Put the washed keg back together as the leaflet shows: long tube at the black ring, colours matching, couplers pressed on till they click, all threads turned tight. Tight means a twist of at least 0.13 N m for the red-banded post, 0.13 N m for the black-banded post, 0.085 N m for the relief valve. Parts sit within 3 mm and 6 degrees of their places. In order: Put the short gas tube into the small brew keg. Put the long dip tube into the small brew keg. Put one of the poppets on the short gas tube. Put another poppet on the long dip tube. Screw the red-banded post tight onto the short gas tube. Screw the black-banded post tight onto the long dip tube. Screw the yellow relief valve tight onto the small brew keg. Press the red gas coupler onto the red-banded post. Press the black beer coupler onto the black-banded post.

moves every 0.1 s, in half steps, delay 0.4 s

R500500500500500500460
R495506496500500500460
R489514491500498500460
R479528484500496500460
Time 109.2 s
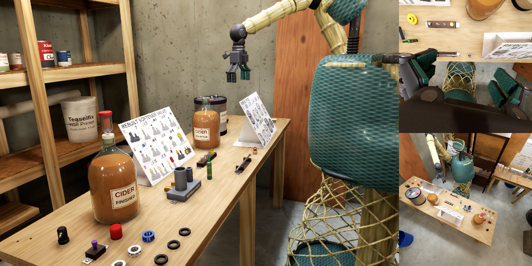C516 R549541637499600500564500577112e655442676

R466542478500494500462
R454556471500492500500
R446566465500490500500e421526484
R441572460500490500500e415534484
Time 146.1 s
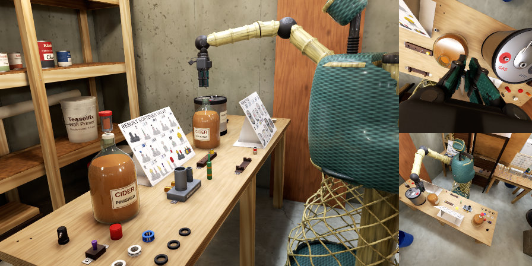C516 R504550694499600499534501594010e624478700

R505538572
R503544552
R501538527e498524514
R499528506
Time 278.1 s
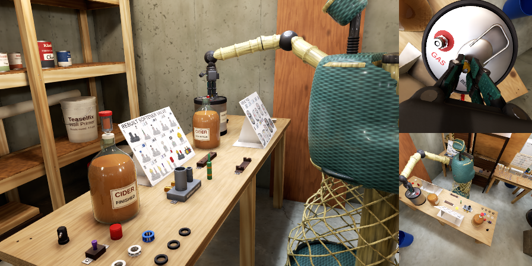C516 R517571746499600500495500600016e632494718

R501500498500602500500
R501500498500568500500e489486484
R501500498501526498500
hold
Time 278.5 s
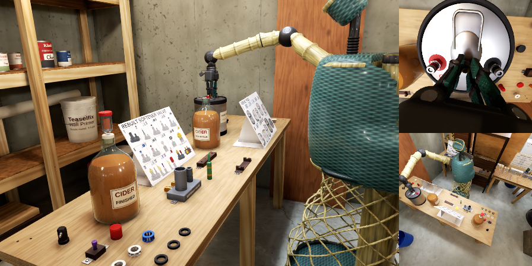C516 R517571746499600500561501579016e630488713

hold
R501500498500522500500
R501500498500544500500
R501500498500552500500
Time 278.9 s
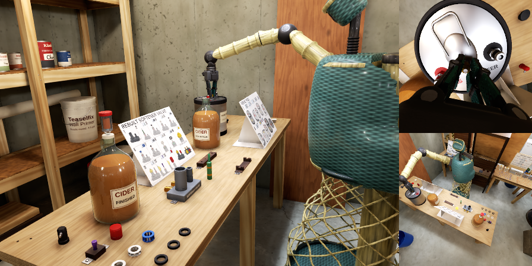C516 R517571746499600501592500539016e628485709

R501500498500552500500
R501500498500552500500e491490487
R501500498499552497500
R501500498498552499500
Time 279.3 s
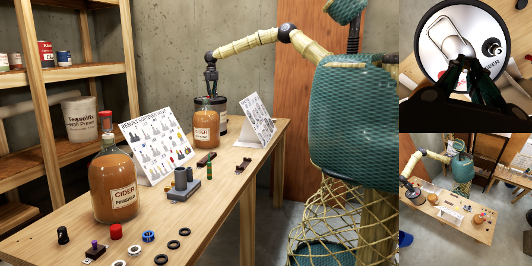C516 R517571746499600501597501524016e627484707

R501500498500548500500
R501500498501530498500
hold
R501500498500502500500
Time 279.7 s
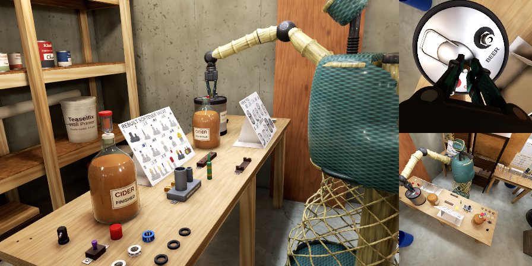C516 R517571746500600500598500480016e625481704

hold
hold
R501500498500500500510
hold
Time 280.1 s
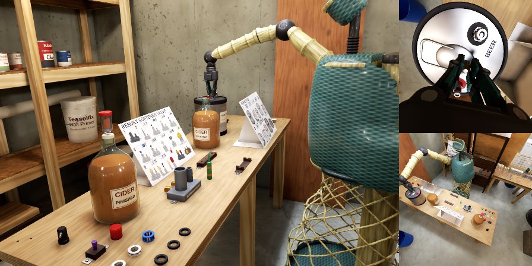C516 R517571746500600500593500463016e623480701

hold
hold
R500498500
hold
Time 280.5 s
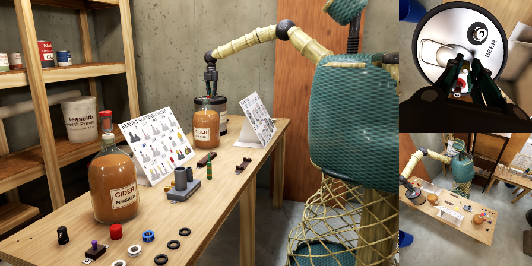C516 R517572746500600500593500462021e623480701

hold
R500488500
R500474500500500500524e506496501
R505458504500498500500e513492501
R512448516500494500500e516488503
R528454541500486500500e528494517
R546468564500480500500e537502530
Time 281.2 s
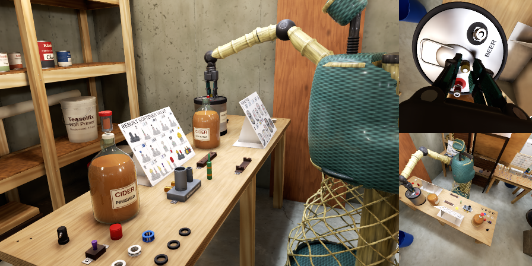C516 R517571746500600500593500463026e623479701

R557482578500480500500e541510536
R560488582500480500500e540514538
R559492579500478500500e540516538
R560494575501478498500e541516536
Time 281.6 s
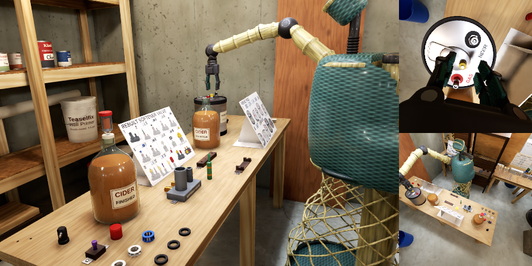C516 R520561751499600501595501468050e628477703

R569500571501480498500
R576504565500480500500
R584508553500478500500
R588512539501478498500
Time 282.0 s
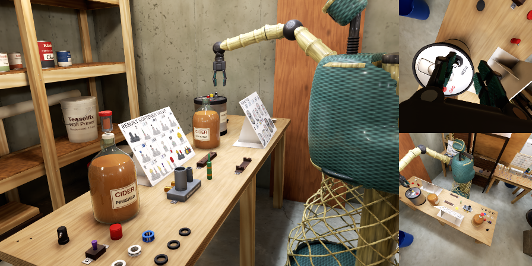C516 R533557769499600500599501484050e637480711

R591514526500478500500e585494525
R595520512500480500500e594494525
R598524502500480500500e596490517
R595526492501478498500e594490511
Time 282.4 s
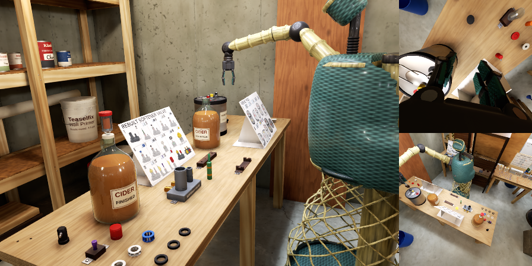C516 R547558782499600500600501498050e649482718

R591532484501478498500e592496510
R588540480498478499500e590504510
R581552481498480499500e580512512
R573564484498480499500
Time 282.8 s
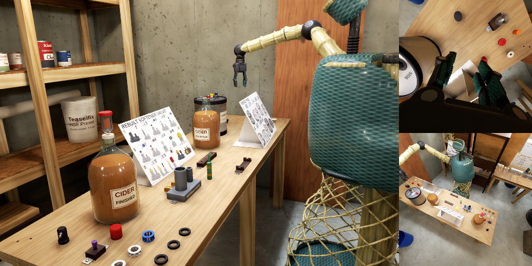C516 R568563787499600500599501515050e670480723

R560576488498478499500
R547584488500478500500e538532517
R535592491501480498500e523538521
R525594494501480498500e512540523
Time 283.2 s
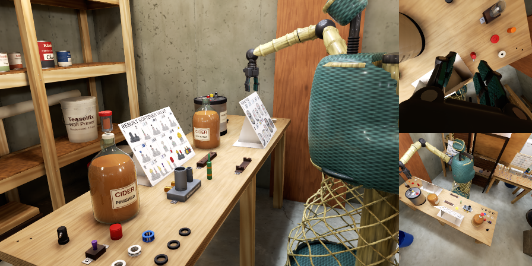C516 R588571784499600501595501531050e690480725

R515594496500478500500e498540523
R506594496500480500500e489542524
R501582498500484500500
R501566498500488500500
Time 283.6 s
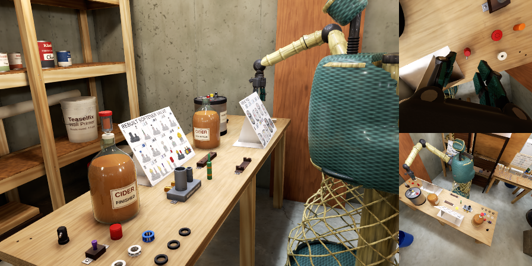C516 R602592781500600501588500548050e699487729

R501544498500492500500
R501528498
R499512497
R498502499
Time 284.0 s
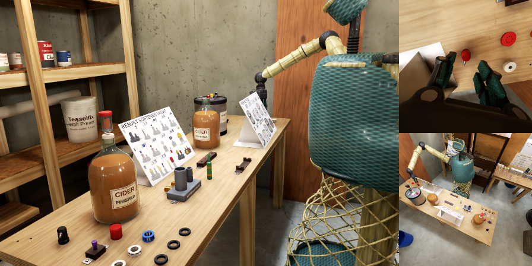C516 R604610781500600500580500560050e697496734

hold
R501498498
R500500500
R497506503
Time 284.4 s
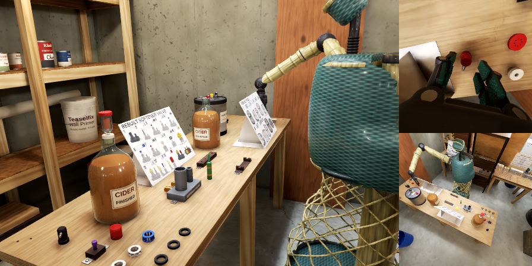C516 R604620781500600500577500564050e695499735

R494514504
R497524503e497516507
R500530500
R501536498
R498536499
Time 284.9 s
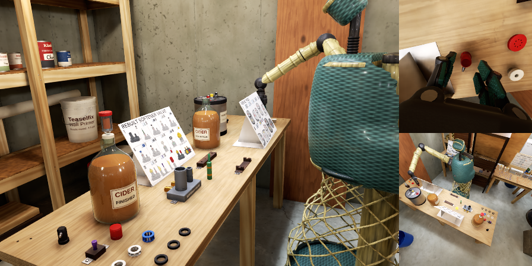C516 R604620781500600500577500564050e695499736

R499528497
R501518498
R501512498
R498506499
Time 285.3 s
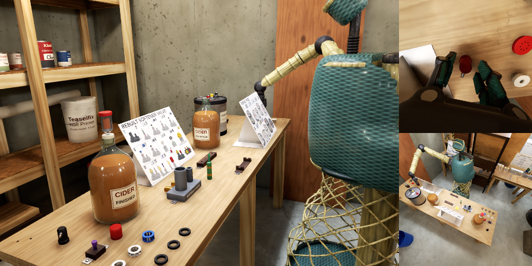C516 R603627782500600500577500563050e692503737

R498502499
hold
R501498498499500502460
R501498498499500502460
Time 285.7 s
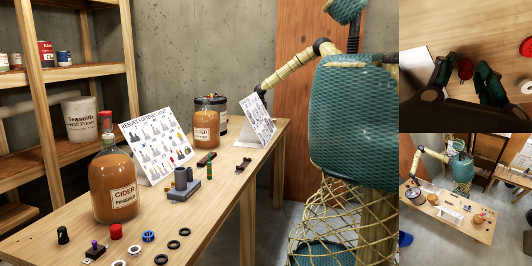C516 R603632782500600500577500563050e691505738

R500498500500500500460
R498500499501500498476
R499498497
R501492498
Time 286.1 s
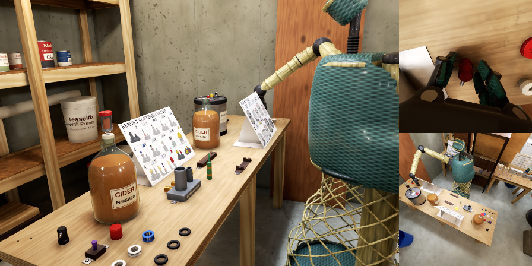C516 R603633782500600500577500563049e691505738

R500484500
R498474499e512494497
R499470497
R501480498
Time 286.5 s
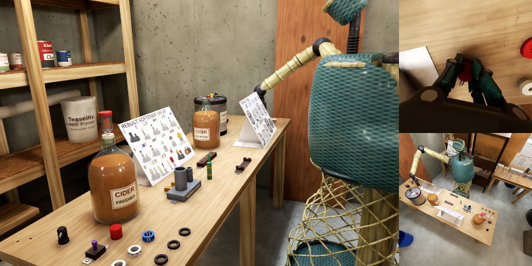C516 R603632782500600500577500564023e690505738

hold
hold
hold
hold
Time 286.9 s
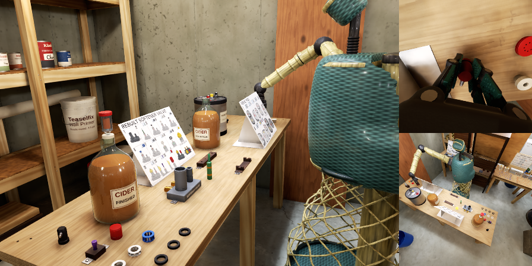C516 R603628782500600500577500564023e693503737

R498486499
R498470499
R499450497500498500500
R501432498500494500500e525476487
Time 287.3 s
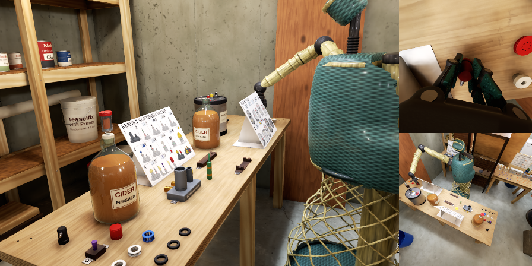C516 R603627782500600500577500564023e693503737

R500412500500492500500e531472485
R500400500500492500500e528466482
R498394499500492500500e524464480
R498392499500492500500e522466479
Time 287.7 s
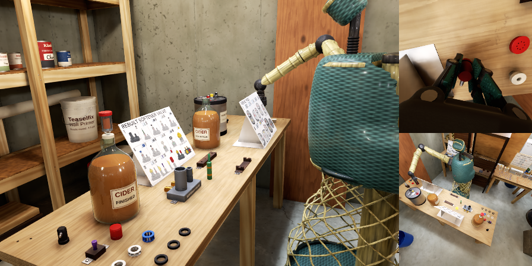C516 R603623782500600500577500564023e694500736

R498392499499492497500e518468480
R496394498499492497500e513468480
R491394496500492500500e507466479
R482396492500492500500e498466479
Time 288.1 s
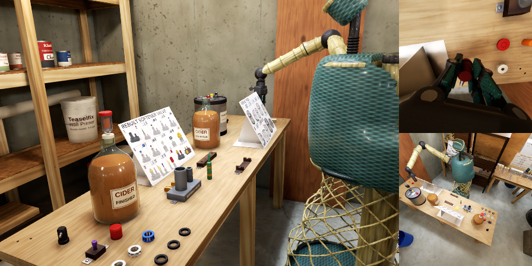C516 R603603782499600500573500568023e701493732

R470400484501492498500e482466481
R454408475501492498500e470466480
R436424467500492500500e455468482
R424442459500490500500e443472485
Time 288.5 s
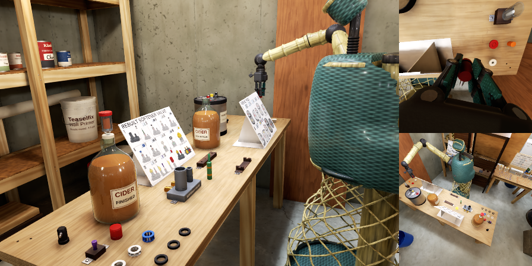C516 R603576782499600500568501573023e705486727

R416462453500492500500e433476488
R410478451500492500500e429482488
R407488449500492500500e426488489
R406496447499492502500
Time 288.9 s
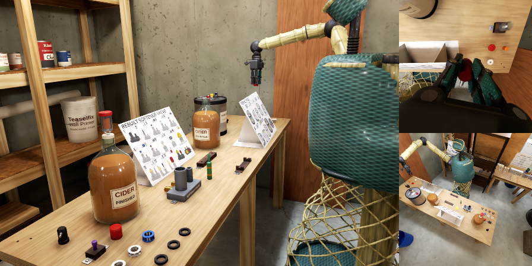C516 R593556776499600500564500577023e699478723

R407498449499492502500
R407498449499492502500
R407500449502490501500e423504485
R407500447502490501500
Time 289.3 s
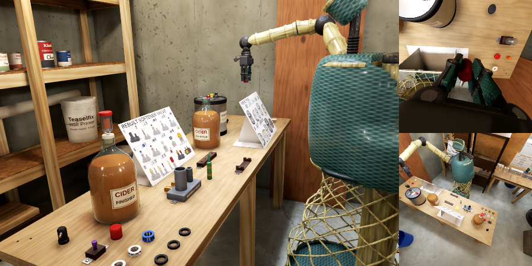C516 R576550767500600500559500581023e683474720

R408500450499492502500
R407500449499492502500
R407502447499492502500e422512478
R407504447502492501500e422518478
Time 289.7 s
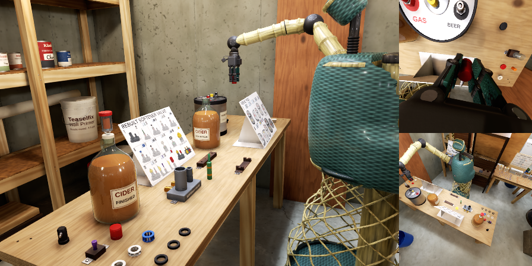C516 R552550755500600500553500585023e665473717

R408508450502492501500
R413516454499492502500
R428528461499492502500
R450536471
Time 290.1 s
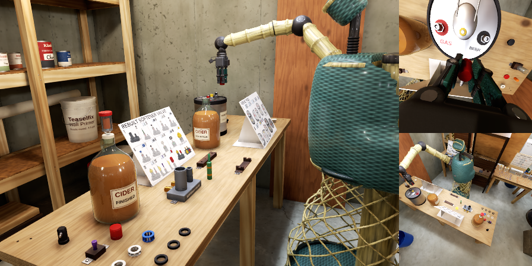C516 R532550743500600500547500588023e646475711

R474534484501498503500
R491526496
R500514500500498500500
hold
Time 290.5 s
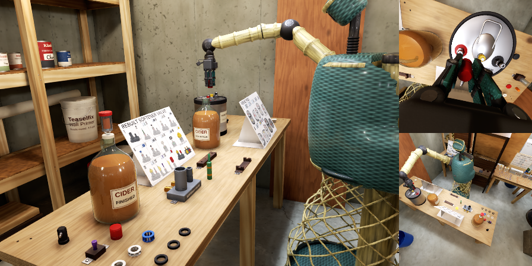C516 R513554733500600500541500591023e629480706

R501498498500500500500
hold
R502498501
hold
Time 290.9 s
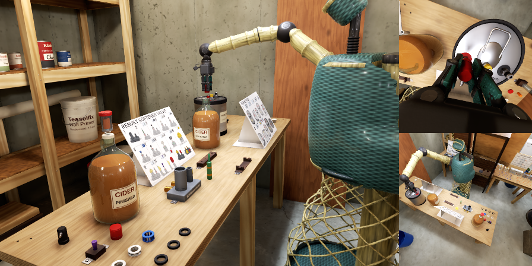C516 R509560731499600500540500592023e625482705

hold
R502500501
hold
R500500500
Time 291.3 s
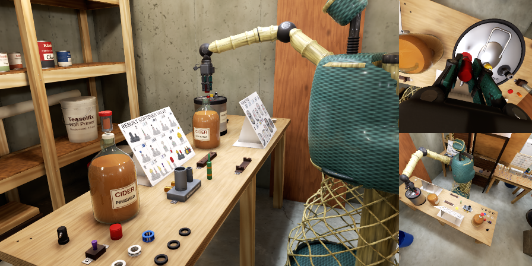C516 R509560731499600500540500592023e625482705

Re502504505
hold
R503504497
R505514494
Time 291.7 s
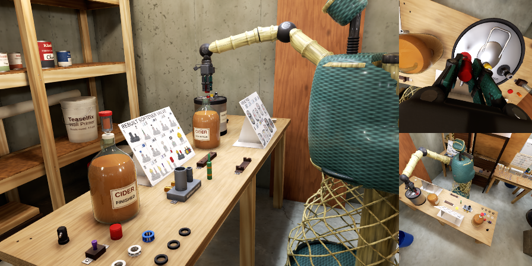C516 R510560731499600500540500592023e625482705

R505516494501500498500
R502514496
R501512498
R501516498
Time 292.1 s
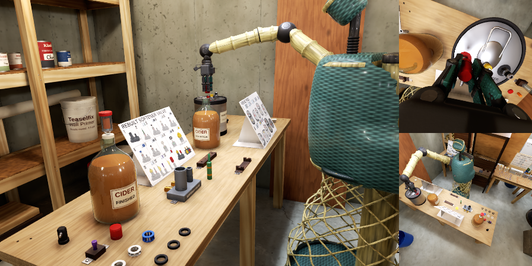C516 R510561731499600500540500592023e626483706

R501518498
R500520500
R500516500
hold
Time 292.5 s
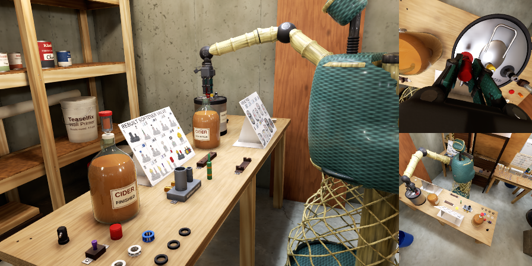C516 R510565730500600500540500592023e626483706

hold
hold
hold
R498504499
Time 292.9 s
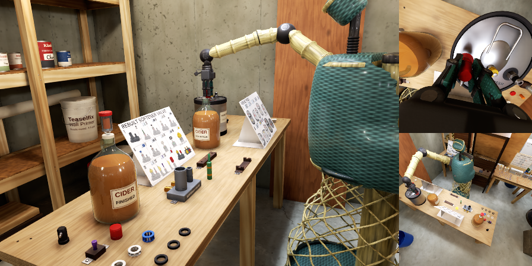C516 R511568730500600500540500592023e625484707

R498508499
R500510500
R500514500
R500518500
R500520500
R500522500
R498526499
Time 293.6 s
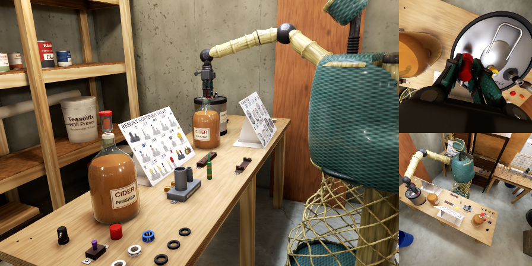C516 R510568730500600500540500592023e625484707

hold
hold
R500520500
R500514500
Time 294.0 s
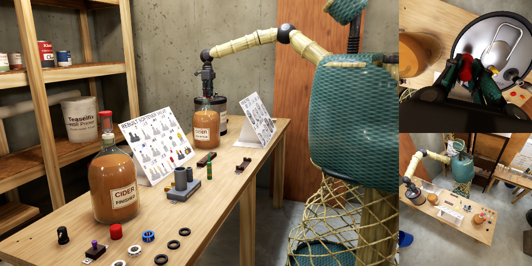C516 R511569731500600500540500592023e625484707

R500510500e500506504
R499504497
R499498497
R499494497
R501492498
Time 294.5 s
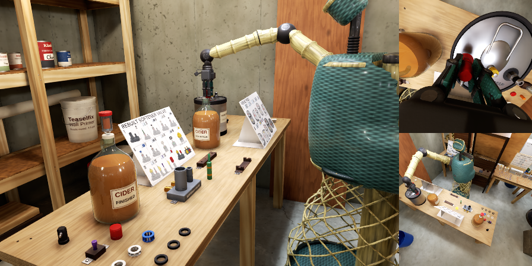C516 R510569731499600500540500592023e625484707

hold
hold
R499496497
R499498497500500500514
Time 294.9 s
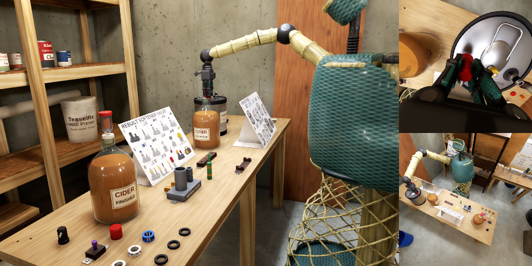C516 R510569731500600500540500592023e626485707

hold
R500500500
R500502500
hold
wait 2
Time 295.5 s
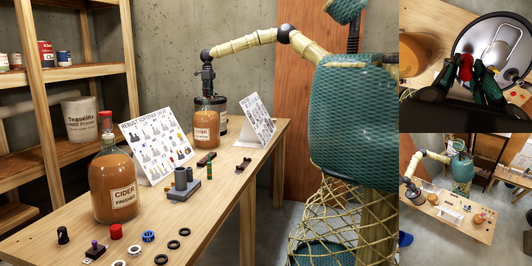C516 R510568730500600500540500592030e626484707

hold
hold
hold
R499500497
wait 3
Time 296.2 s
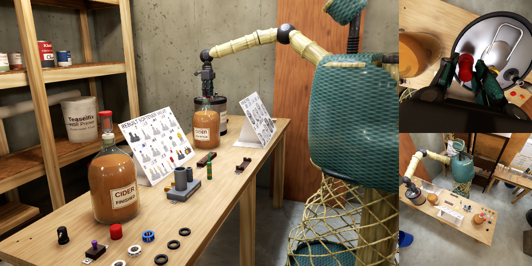C516 R510569730500600500540500592038e625485707

R500496500
R500486500e502488501
R501472498e502472501
R501458498e500460500
R501450498e501456498
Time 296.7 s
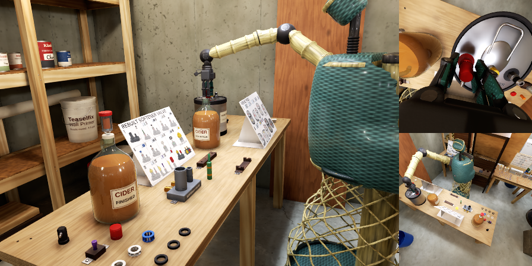C516 R510569730500600500540500592038e625485707

R500452500e501458498
R500458500e500462500
R500462500e500462500
R500462500e500462500
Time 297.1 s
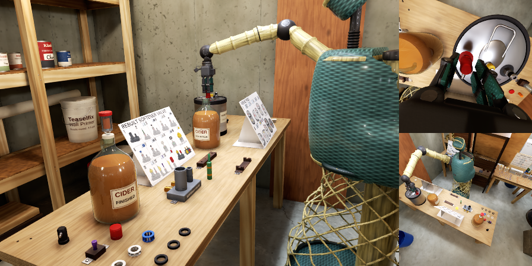C516 R510561730500600500540500592038e625479707

R499462497e500462500
R499462497e500460500
R500460500e500460500
R500460500e500460500
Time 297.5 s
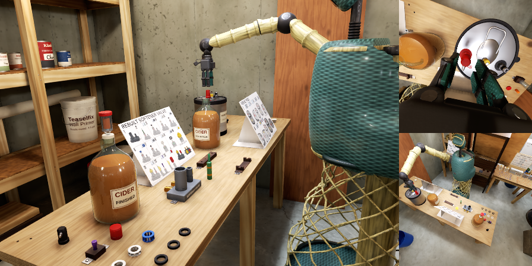C516 R510553730500600500540500592037e626470707

R501460498e500460500
R501464498e500462500
R500474500e499466502
R500488500e498480504
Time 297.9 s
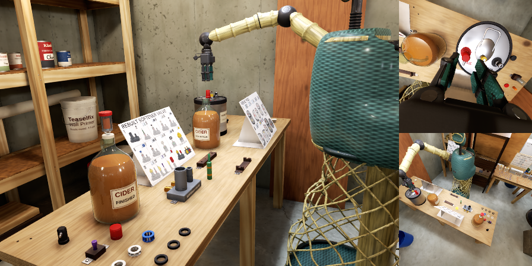C516 R510543730500600500540500592037e626461707

Re499494502
hold
hold
hold
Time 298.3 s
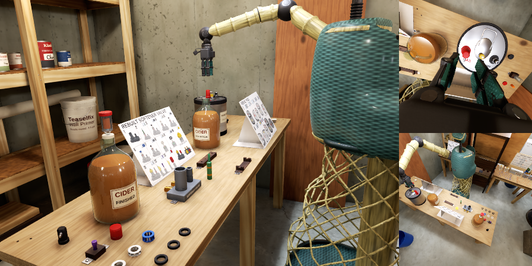C516 R510536730500600500540500592037e625453707

hold
B500500502
B500500508
B500500515
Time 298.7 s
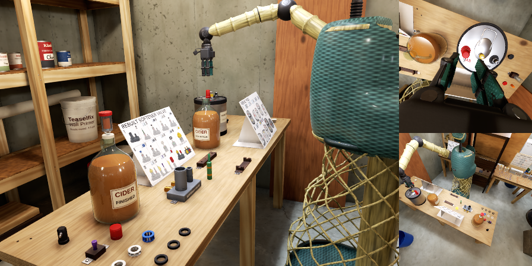C516 R510536730500600500540500592038e625452707

B500500521
R497498497 B500500527
R497498497 B500500533
B500500539
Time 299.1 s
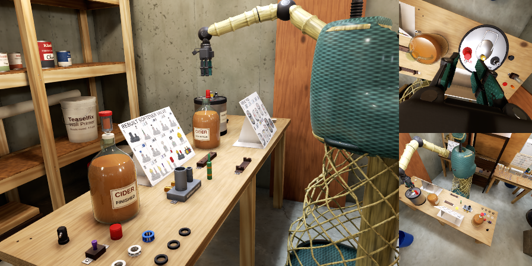C516 R508536728500600500539500592038e624452707

B500500544
R499500497 B500500550
R499500497 B500500555
B500500560
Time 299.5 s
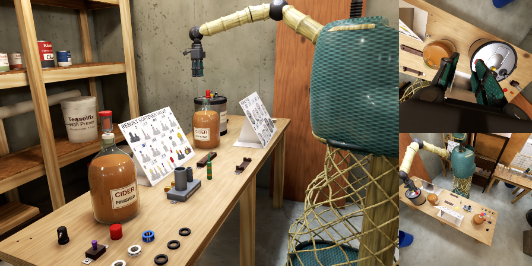C516 R493536712500600500530500595038e612452703

R499498497 B500500564
B500500568
B500500572
B500500575
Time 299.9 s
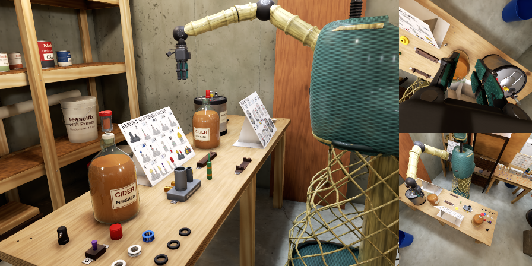C516 R472536682500600500514500599038e592452693

R499500497 B500500577
B500500579
B500500581
B500500582
